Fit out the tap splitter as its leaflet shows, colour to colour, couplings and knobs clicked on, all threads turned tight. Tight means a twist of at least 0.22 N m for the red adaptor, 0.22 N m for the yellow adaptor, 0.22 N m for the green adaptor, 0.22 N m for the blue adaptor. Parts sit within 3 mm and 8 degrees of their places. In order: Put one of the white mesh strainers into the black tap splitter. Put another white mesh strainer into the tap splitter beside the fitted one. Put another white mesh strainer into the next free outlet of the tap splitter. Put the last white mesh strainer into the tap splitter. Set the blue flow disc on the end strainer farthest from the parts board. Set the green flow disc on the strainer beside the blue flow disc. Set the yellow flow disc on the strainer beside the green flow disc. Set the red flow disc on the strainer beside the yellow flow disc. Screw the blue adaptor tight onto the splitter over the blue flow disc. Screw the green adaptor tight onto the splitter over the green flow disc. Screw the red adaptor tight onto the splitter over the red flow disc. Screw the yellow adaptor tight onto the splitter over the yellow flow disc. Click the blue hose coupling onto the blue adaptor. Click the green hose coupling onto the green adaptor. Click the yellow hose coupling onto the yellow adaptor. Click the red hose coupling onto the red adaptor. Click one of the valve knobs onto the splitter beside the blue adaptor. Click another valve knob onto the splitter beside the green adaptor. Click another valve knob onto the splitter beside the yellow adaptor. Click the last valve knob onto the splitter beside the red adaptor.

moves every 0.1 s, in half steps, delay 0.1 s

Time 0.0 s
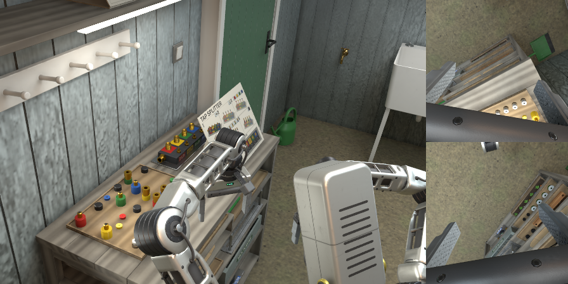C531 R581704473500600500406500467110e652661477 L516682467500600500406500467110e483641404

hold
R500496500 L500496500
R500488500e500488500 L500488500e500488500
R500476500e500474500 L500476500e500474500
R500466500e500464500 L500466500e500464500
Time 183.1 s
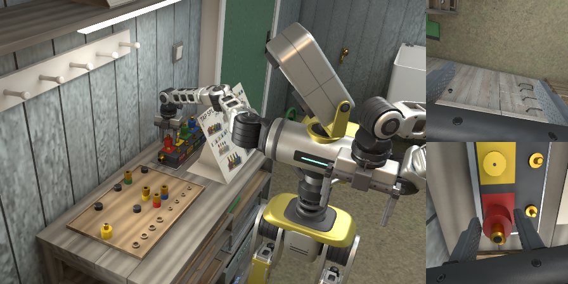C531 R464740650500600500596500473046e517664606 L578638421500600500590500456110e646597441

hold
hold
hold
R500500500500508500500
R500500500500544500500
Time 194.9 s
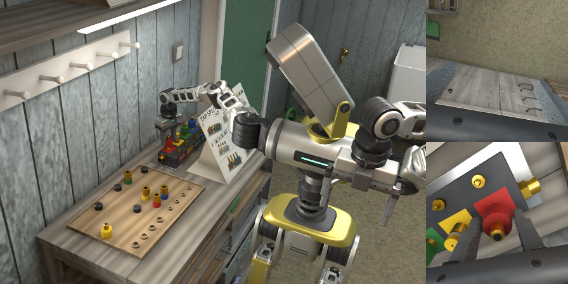C531 R464741651500600500440500420046e516661606 L578639421500600500590500456110e646597441

R500500500500398500500e500502500
R500500500500398500500
R500500500500396500500
R502500500500396500500
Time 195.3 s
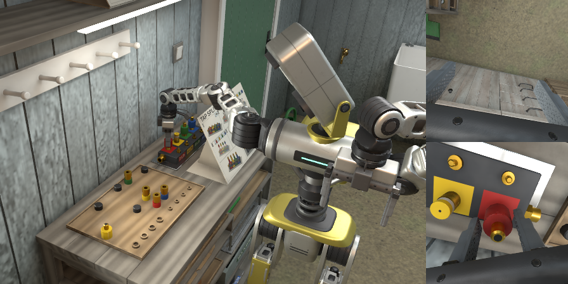C531 R464741651500600500514500401046e516662606 L578638421500600500590500456110e646597441

R500500500502396500500
R500500500502396500500e500498502
R498500500500398500500
R498500500500422500500
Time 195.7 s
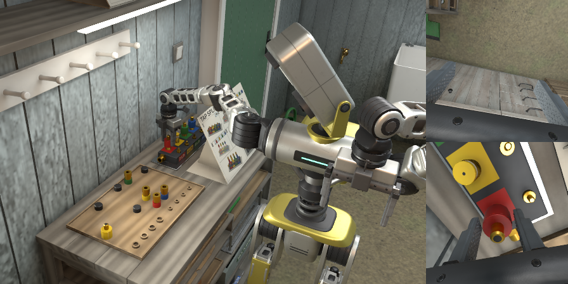C531 R465741651500600500580500440046e517663606 L578638421500600500590500456110e646597441

R500502498500462500500
R502500500
hold
R500500500500500500481
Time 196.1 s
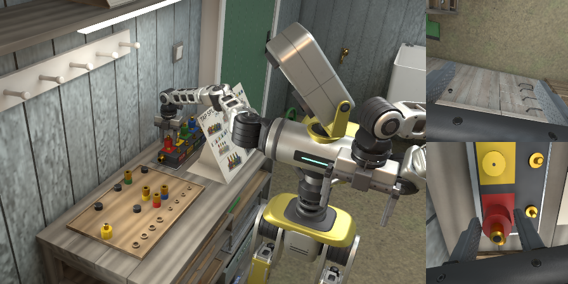C531 R465741650500600500596500473046e517663606 L578639421500600500590500456110e646597441

hold
hold
hold
R500500500500524500500
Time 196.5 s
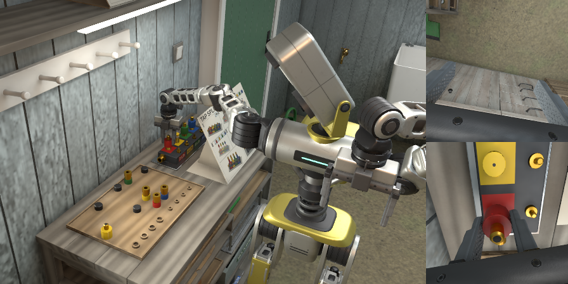C531 R465741651500600500596500473035e517663606 L578639421500600500590500456110e646597441

R500500500500566500500
R498500500500594500500
R498500500500602500500
R498500500500604500500e494488499
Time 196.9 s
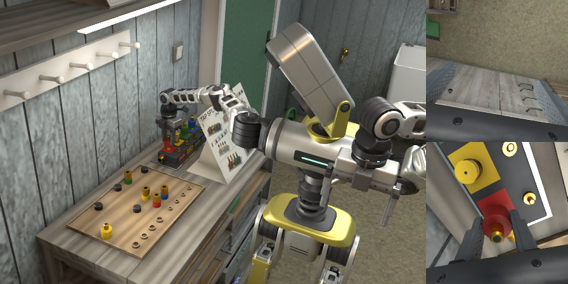C531 R465741650500600500577500436035e517663606 L578639421500600500590500456110e646597441

R498500500500604500500
R498500502500604500500
R498500502500606500500
R498500502500606500500
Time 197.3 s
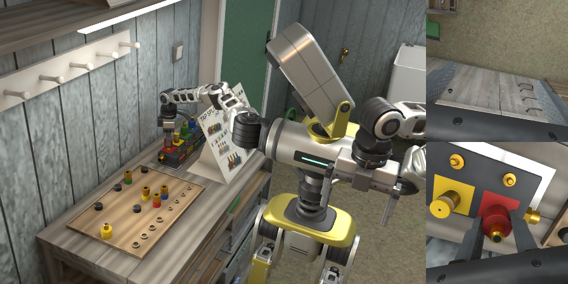C531 R465741650500600500499500400035e516662606 L578639420500600500590500456110e646597441

R498500502500604500500
R498500502500604500500e492492499
R498500502500604500500
R498500502500604500500
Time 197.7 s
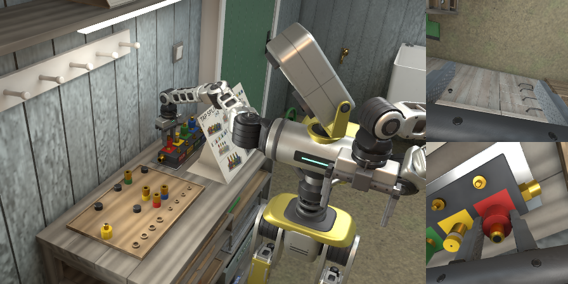C531 R465741650500600500428500431035e516661606 L578639420500600500590500456110e646597441

R498500502500606500500
R497500504500606500500e490492496
R499500504500604500500
R499500504500604500500
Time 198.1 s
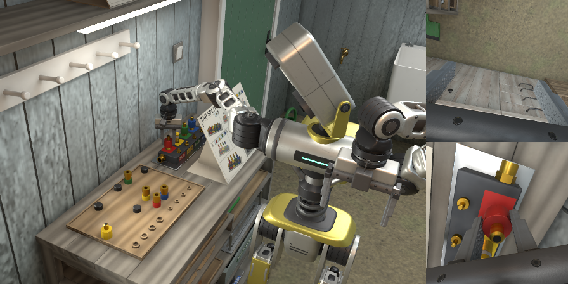C531 R465741650500600500400500493035e514659606 L578638420500600500590500456110e646597441

R499500504500604500500
R500500502500604500500e492486497
R500500502500606500500
R500500502500606500500
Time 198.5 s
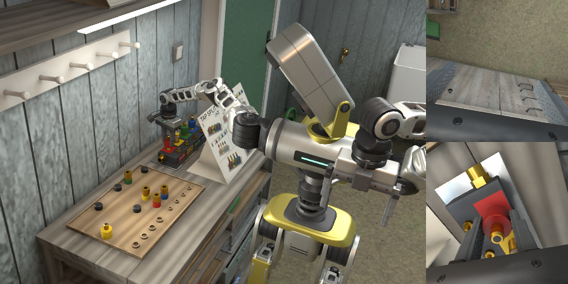C531 R464741650500600500431500573035e513657606 L578639420500600500590500456110e646597441

R500500502500604500500
R500500502500580500500
R500500502500540500500
R500500502500514500500
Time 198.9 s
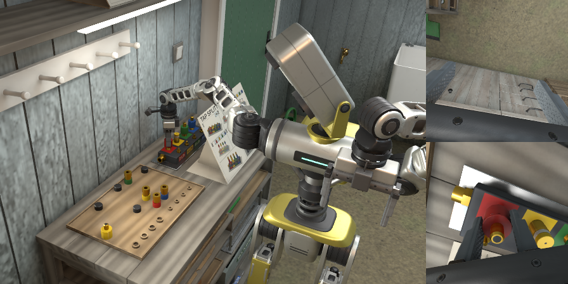C531 R464741650500600500488500599036e512656605 L578639420500600500590500456110e646597441

hold
hold
R500500502500514500500
R500500502500524500500
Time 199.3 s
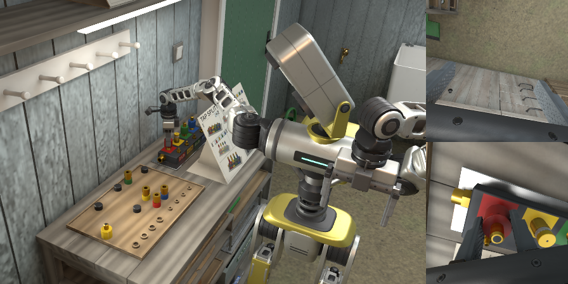C531 R464741650500600500491500600035e512656605 L578639420500600500590500456110e646597441

hold
R500500502500510500500
hold
hold
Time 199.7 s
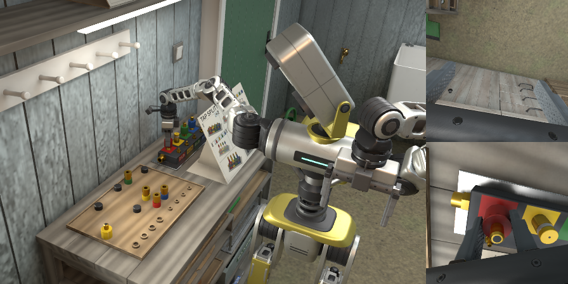C531 R464741650500600500500500600035e512656605 L578639420500600500590500456110e646597441

R500500502500504500513
hold
hold
hold
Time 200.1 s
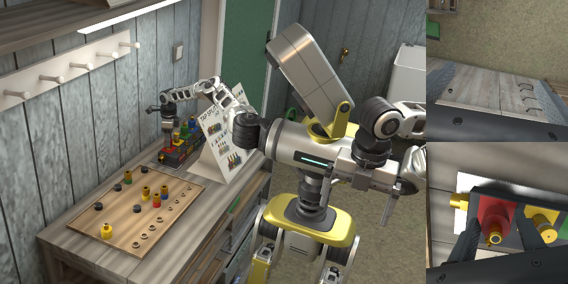C531 R464741651500600500502500600048e512656605 L578638421500600500590500456110e646597441

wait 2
R500476500
R500450498500500500504
R499434492e510444500
R495432481500498500500e509436495
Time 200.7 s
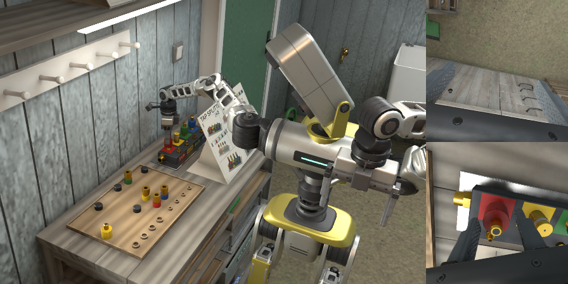C531 R464738651500600500502500600048e513652605 L578638421500600500590500456110e646597441

R485456453500486500500
R477486424500472500500
R472504407500454500500
R469508402500438500500
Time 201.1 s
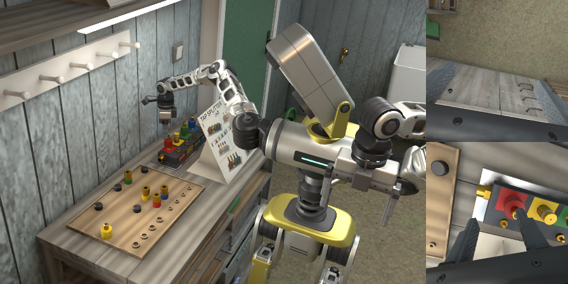C531 R461726641500600500491500600052e515639604 L578639421500600500590500456110e646597441

R469510400498426500500
R469510398498418500500
R467510398500414500500
R467510398500410500500
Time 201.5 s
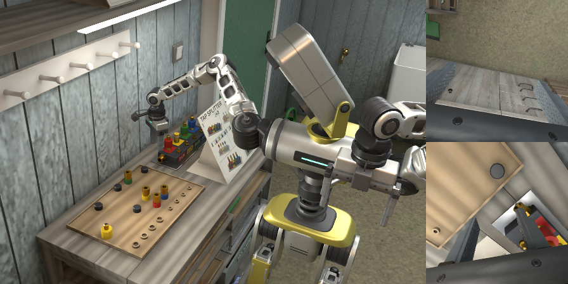C531 R455728619500600500441500581052e513634602 L578638421500600500590500456110e646597441

R469510398498406500500
R469510400498404500500
R469510400500404500500
R469510398500406500500
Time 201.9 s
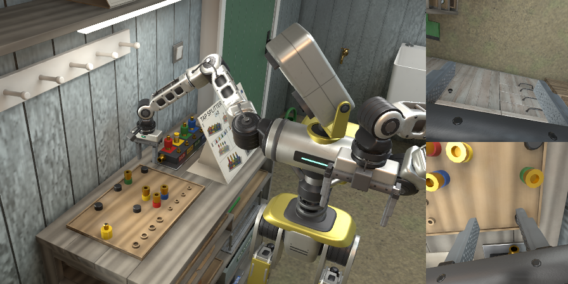C531 R448730596500600500402500522052e507635600 L578638421500600500590500456110e646597441

R469510398498408500500
R469512400498410500500
R469512400500414500500
R469510398500420500500
